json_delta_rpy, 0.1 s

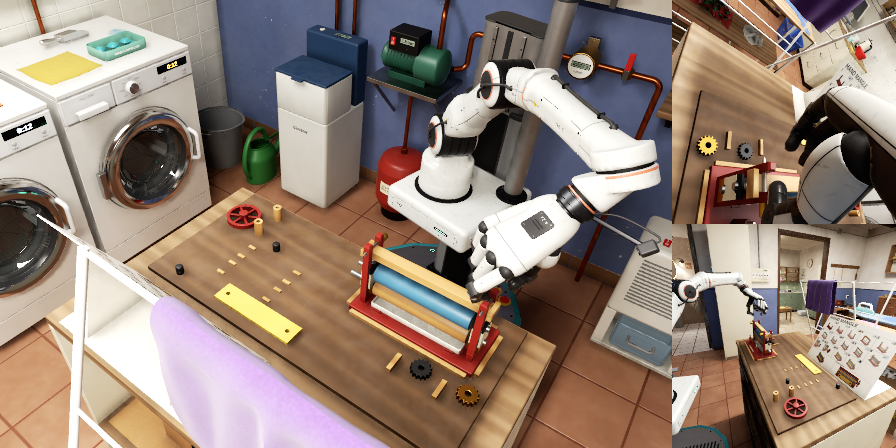R 530 476 214, -3 -25 -97, 97 -26 4, 26, tips 23 33 157, 24 99 157, 9 62 104, -14 57 93, -30 56 83. Base. Camera 1182 786 909, -51 -57 -64, -76 65 2

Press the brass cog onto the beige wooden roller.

{"arm": {"position": {"x": 13.4, "y": 6.6, "z": -19.2}, "rotation": {"roll": -2.1, "pitch": 1.3, "yaw": 2.1}, "grip": 0.21}}
